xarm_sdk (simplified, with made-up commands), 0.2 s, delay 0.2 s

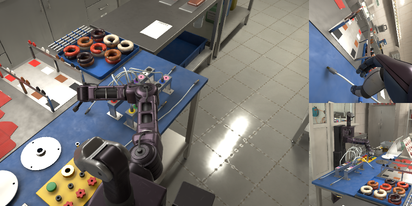R 536 -477 147, -7 -40 -91, 91 -41 10, 29, tips 13 19 104, 20 60 106, 5 59 105, -8 34 55, -18 33 50. Base. Camera -136 200 1077, 30 -62 -73, -90 -44 0
arm.set_servo_cartesian([536.5, -477.1, 147.1, 173.4, 23.2, 63.3])
arm.set_gripper_position(301)
arm.move_thumb(12.7, 18.5, 104.3)
arm.move_index(19.8, 59.9, 105.6)
arm.move_middle(5.1, 59.4, 105.3)
arm.move_ring(-8.3, 34.0, 55.3)
arm.move_little(-17.7, 33.2, 49.7)
base.move(0.0, 0.0, 0.0)

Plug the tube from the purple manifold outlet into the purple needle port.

arm.set_servo_cartesian([551.2, -502.0, 112.1, 172.5, 19.1, 49.7])
arm.set_gripper_position(304)
arm.move_thumb(12.7, 18.6, 104.3)
arm.move_little(-17.5, 33.2, 49.8)
base.move(0.0, 0.1, 0.0)
